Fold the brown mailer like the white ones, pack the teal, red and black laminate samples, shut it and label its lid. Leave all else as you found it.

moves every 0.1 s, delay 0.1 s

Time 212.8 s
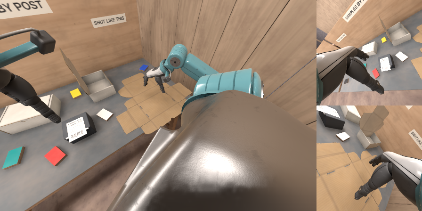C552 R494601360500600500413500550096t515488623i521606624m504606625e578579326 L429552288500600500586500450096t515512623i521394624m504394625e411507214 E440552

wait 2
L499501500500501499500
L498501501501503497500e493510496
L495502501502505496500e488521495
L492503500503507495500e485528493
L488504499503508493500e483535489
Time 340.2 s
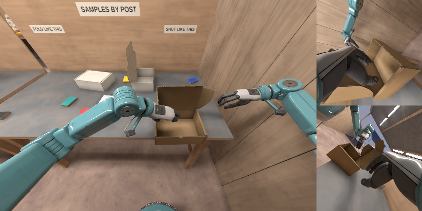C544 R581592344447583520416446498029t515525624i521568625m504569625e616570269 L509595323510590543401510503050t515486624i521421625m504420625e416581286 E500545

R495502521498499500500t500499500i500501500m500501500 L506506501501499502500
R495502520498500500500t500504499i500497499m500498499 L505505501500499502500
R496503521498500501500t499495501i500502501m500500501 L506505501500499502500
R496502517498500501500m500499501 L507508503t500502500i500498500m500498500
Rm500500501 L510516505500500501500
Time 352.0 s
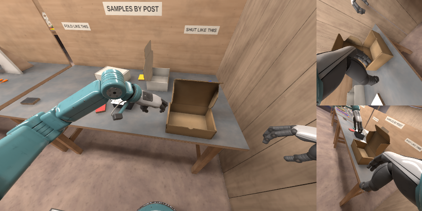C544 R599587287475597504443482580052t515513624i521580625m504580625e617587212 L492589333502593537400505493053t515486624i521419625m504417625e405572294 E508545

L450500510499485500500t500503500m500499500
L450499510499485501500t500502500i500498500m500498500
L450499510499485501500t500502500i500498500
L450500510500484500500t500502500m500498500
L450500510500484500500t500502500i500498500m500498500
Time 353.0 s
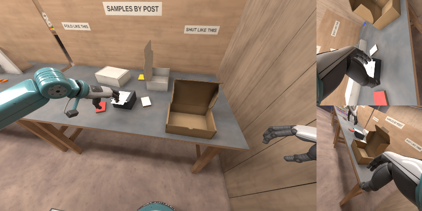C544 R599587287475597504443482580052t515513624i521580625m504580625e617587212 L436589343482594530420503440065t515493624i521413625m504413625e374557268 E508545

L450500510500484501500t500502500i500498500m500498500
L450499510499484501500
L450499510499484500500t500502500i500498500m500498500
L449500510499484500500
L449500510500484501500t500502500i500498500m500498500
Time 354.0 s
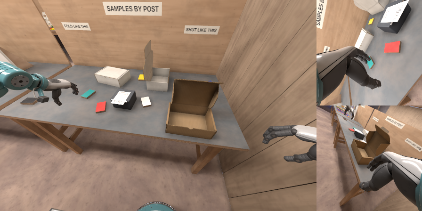C544 R599587287475597504443482580052t515513624i521580625m504580625e617587212 L381588354469594512467501406074t515498624i521408625m504408625e367545257 E508545

L449500511499486501500t500502500i500498500m500498500
L449499511499486501500
L453500510500487501500
L471500506500492501500
L490500502500497501500
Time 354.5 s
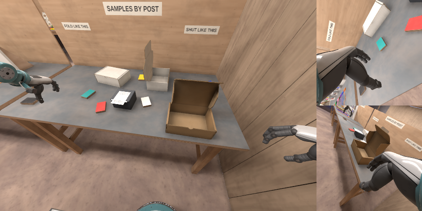C544 R599587287475597504443482580052t515513624i521580625m504580625e617587212 L354588359467594502493500400078t515500624i521406625m504406625e370550263 E508545

hold
hold
hold
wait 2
L500499500
hold
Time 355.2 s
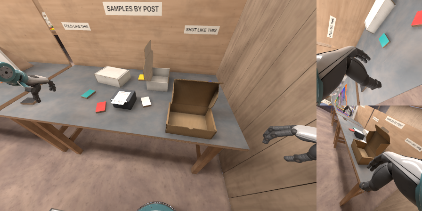C544 R599587287475597504443482580052t515513624i521580625m504580625e617587212 L352588359466594501495500400078t515500624i521406625m504406625e371551264 E508545

hold
hold
B500503500
B502511500
L499501500 B505522500
B507534499
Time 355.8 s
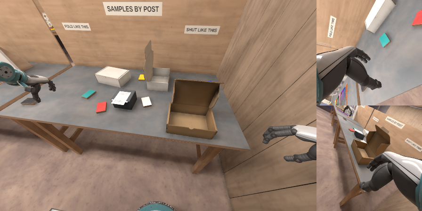C544 R599587287475597504443482580052t515513624i521580625m504580625e617587212 L351587359466594502495500400078t515500624i521406625m504406625e370551264 E508545

B509544499
B510552499
B511558499
B512561499
B512562499
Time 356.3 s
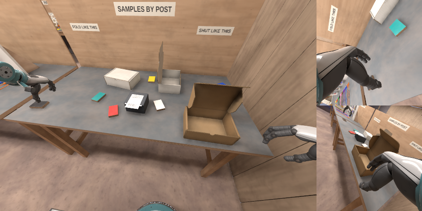C544 R599587287475597504443482580052t515513624i521580625m504580625e617587212 L351588359466594501495500400078t515500624i521406625m504406625e370551264 E508545

B512561499
B511557499
B510551499
B508543499
B506534499
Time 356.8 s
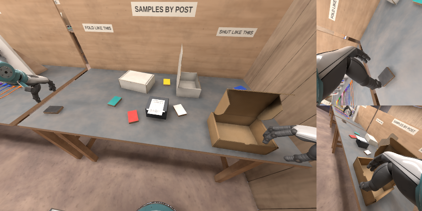C544 R599587287475597504443482580052t515513624i521580625m504580625e618587212 L352588359466594501495500400078t515500624i521406625m504406625e371551264 E508545

B504523500
B503511500
hold
hold
hold
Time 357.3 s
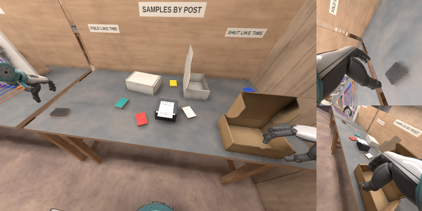C544 R599587287475597504443482580052t515513624i521580625m504580625e617587212 L352588359466594501495500400078t515500624i521406625m504406625e371551264 E508545

hold
hold
hold
L499518498
L498536497
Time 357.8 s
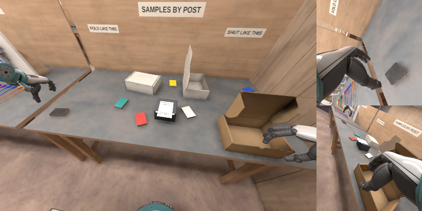C544 R599587287475597504443482580052t515513624i521580625m504580625e617587212 L352588359466594501495500400078t515500624i521406625m504406625e370551264 E508545

L498544497500499500500
L499540497
L499525498
hold
L500501500
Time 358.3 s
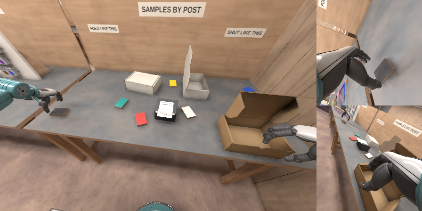C544 R599587287475597504443482580052t515513624i521580625m504580625e617587212 L351606358466594501496500400078t515500624i521406625m504406625e371555262 E508545

L501500500
L500502500t500499500i500502500m500502500
L499512500500501500500t500496500i500503500
L499523500500502500500t500498500i500502500m500502500
L499524501500502500500t500496500i500503500m500502500
